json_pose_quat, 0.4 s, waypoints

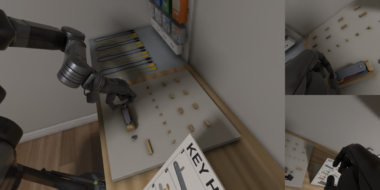R 298 46 563, 0 0 -100, 100 0 0, 11, tips 18 29 106, 17 65 108, 6 44 74, -10 40 66, -21 39 60. L 351 215 68, 0 0 -100, -90 -43 0, 7, tips 19 -32 106, 18 -63 108, 7 -45 70, -10 -42 62, -22 -41 56. Base. Camera 472 -204 533, -8 71 -70, 99 -1 -12
{"right": {"position": [0.298, 0.046, 0.563], "rotation": [0.001, 0.707, 0.707, -0.002], "gripper": 0.011, "thumb": [0.018, 0.029, 0.106], "index": [0.017, 0.065, 0.108], "middle": [0.006, 0.044, 0.074], "ring": [-0.010, 0.040, 0.066], "little": [-0.021, 0.039, 0.060]}, "left": {"position": [0.351, 0.215, 0.068], "rotation": [0.001, 0.846, -0.533, 0.000], "gripper": 0.007, "thumb": [0.019, -0.032, 0.106], "index": [0.018, -0.063, 0.108], "middle": [0.007, -0.045, 0.070], "ring": [-0.010, -0.042, 0.062], "little": [-0.022, -0.041, 0.056]}, "base": [0.000, 0.000, 0.000]}

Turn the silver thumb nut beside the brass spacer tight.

{"right": {"thumb": [0.018, 0.028, 0.106], "middle": [0.006, 0.044, 0.075], "ring": [-0.010, 0.041, 0.066], "little": [-0.020, 0.039, 0.060]}, "left": {"gripper": 0.000, "thumb": [0.017, -0.040, 0.104], "index": [0.019, -0.054, 0.106], "middle": [0.007, -0.045, 0.069], "ring": [-0.010, -0.042, 0.063], "little": [-0.021, -0.041, 0.055]}}
